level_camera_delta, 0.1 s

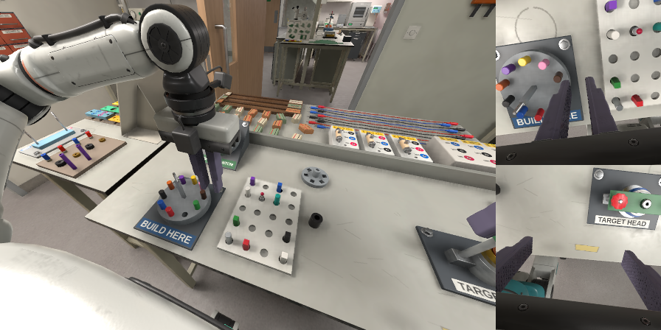R 340 180 68, 0 100 0, 93 0 -36, 128. L -82 284 242, 0 100 0, 95 0 -31, 21. Base. Head 21 43. Camera 382, 0 68 73, 100 0 0

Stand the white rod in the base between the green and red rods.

R500500500 L546514519500500500506 B500500500
